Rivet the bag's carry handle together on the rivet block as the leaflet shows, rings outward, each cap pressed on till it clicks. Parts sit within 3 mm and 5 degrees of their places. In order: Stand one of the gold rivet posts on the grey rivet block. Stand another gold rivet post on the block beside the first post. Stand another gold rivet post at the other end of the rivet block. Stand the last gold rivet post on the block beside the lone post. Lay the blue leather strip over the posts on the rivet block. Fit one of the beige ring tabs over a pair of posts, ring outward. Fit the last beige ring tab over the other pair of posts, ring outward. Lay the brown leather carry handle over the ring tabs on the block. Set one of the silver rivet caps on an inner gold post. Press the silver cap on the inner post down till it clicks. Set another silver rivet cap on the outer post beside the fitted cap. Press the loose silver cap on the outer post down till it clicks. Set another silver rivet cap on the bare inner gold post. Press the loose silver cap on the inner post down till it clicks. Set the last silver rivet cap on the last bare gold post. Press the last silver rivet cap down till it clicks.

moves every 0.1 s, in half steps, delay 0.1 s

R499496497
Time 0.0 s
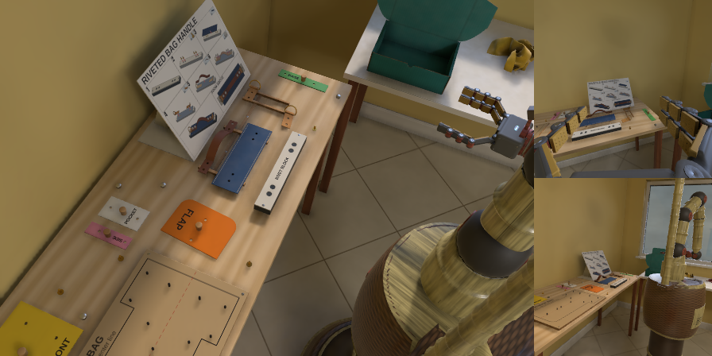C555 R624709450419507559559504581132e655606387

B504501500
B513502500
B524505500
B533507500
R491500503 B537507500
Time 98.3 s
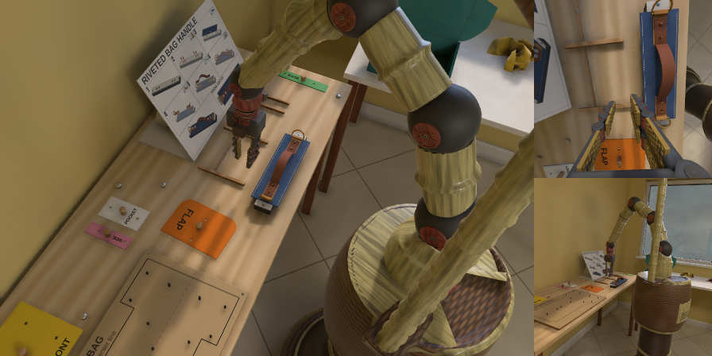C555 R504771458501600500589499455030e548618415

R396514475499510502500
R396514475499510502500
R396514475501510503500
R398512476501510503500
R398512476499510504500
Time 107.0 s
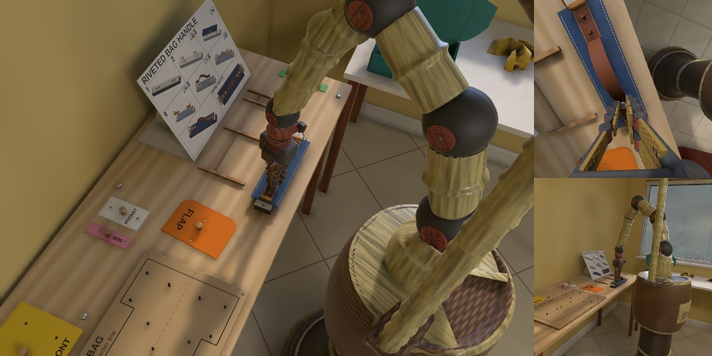C555 R524780444500600500572500430012e553616414

R504492498
R503490499
R503488499
R503490499
hold
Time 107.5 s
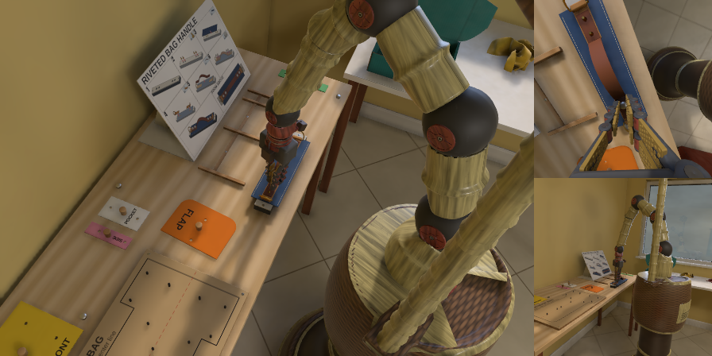C555 R524779444500600500572500430012e554615413

hold
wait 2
R503482499
R501468498
R496470495
R493484493
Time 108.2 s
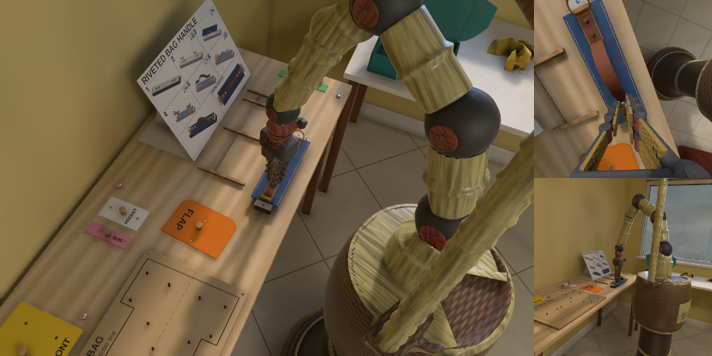C555 R524776444500600500572500430012e556612411

R492498494
R494504498
hold
R503498499
hold
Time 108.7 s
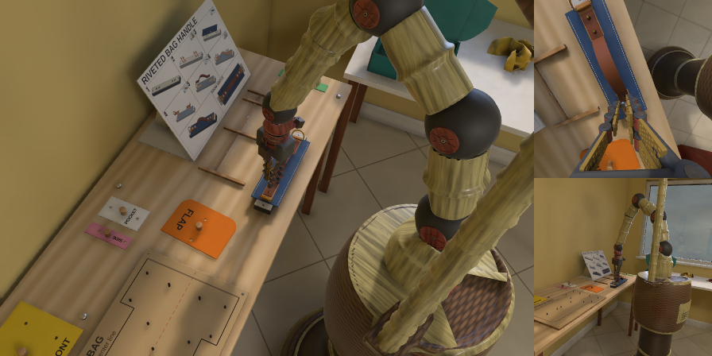C555 R522775443501600500572499430012e555612410

hold
hold
hold
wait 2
R508506503
R511512505
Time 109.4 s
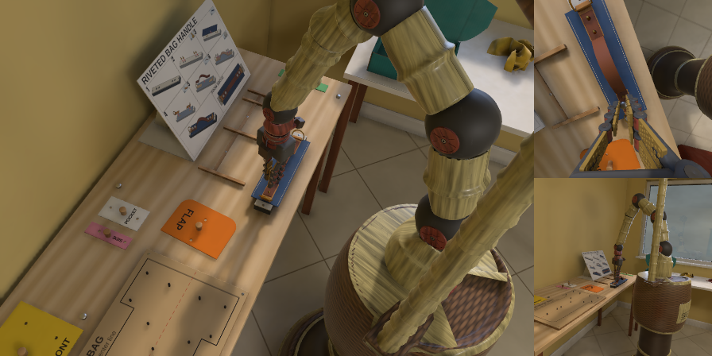C555 R522775443500600500572500430012e555612410

R510514507
R508508506
R506508502
R504508501
R503510499
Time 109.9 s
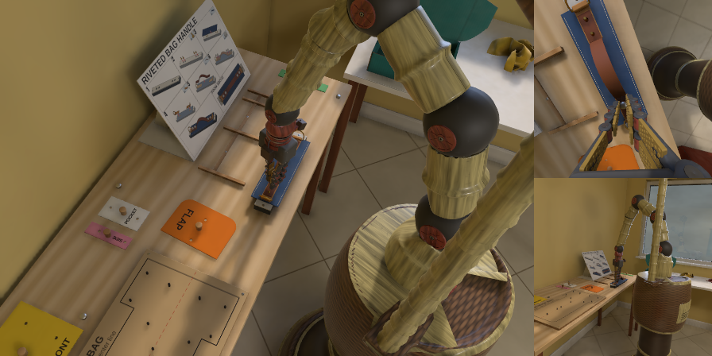C555 R524778444500600500572500430012e554614413

R503512499
R503508499
hold
hold
hold
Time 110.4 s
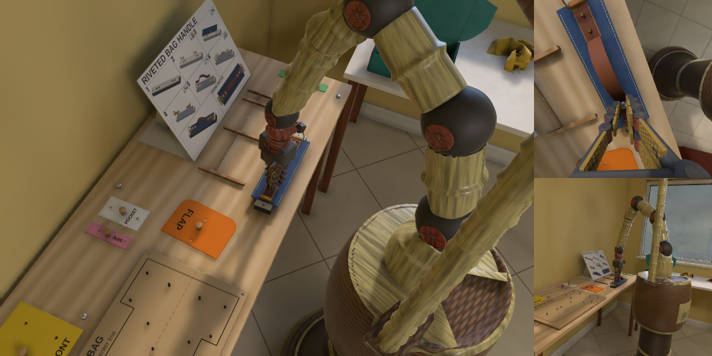C555 R524781444500600500572500430012e553616414

R503498499500500500510
R503498499500500500508
hold
hold
hold
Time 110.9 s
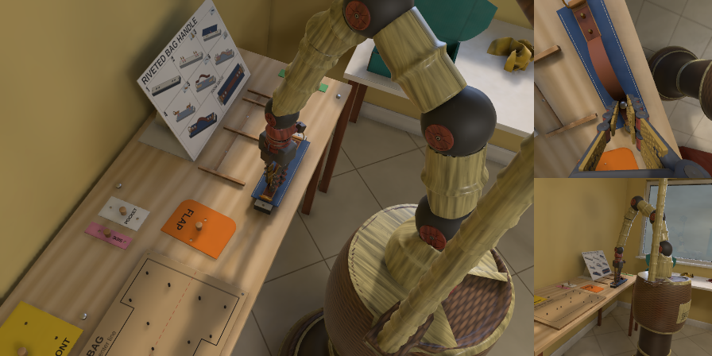C555 R524781444500600500572500430020e553616414

hold
hold
R503492499
R503486499
R503484499
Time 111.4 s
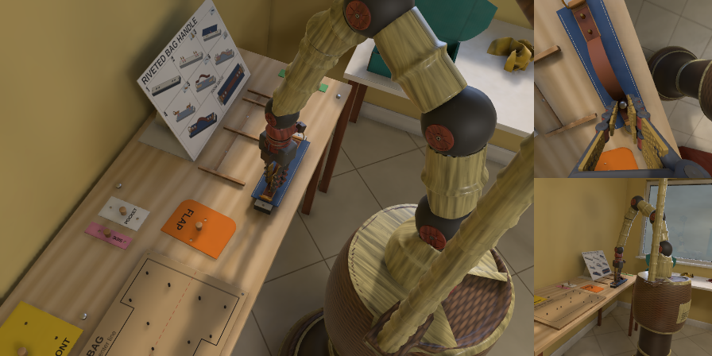C555 R524780444500600500571499430020e553616414

R503486499
hold
hold
R503498499500500500480
hold
hold
